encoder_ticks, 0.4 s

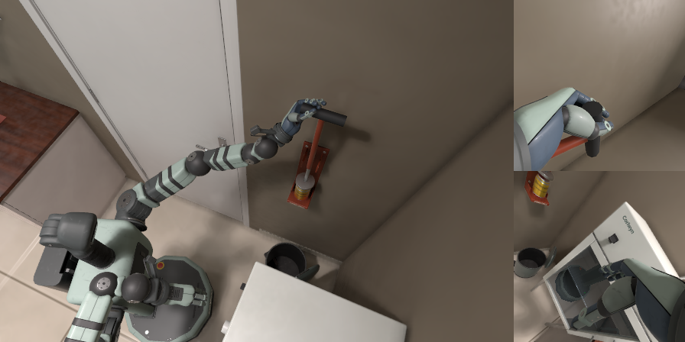R joints 167 29 81 123 79 -35 5, 336 -90 1250, 0 0 -100, 100 0 0, 81, tips 13 -10 103, 18 89 104, 3 90 105, -11 90 102. L joints 116 31 98 43 -22 24 -4, 667 338 1629, 55 -37 75, -33 -92 -21, 5, tips 13 -27 105, 17 -46 106, 3 -44 106, -11 -66 102. Torso joints 749. Camera 549 -208 2261, -3 48 -88, 100 6 0
3950,2373,2972,3450,2949,1648,2109,81,13,-10,103,18,89,104,3,90,105,-11,90,102,3363,2398,3165,2538,1795,2321,2006,5,13,-27,105,17,-46,106,3,-44,106,-11,-66,102,749

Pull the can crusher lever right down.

3950,2372,2972,3449,2949,1648,2108,81,13,-10,103,18,89,104,3,90,105,-11,90,102,3339,2430,3149,2660,1722,2342,1925,0,17,-59,89,17,-27,96,4,-32,100,-11,-60,101,749
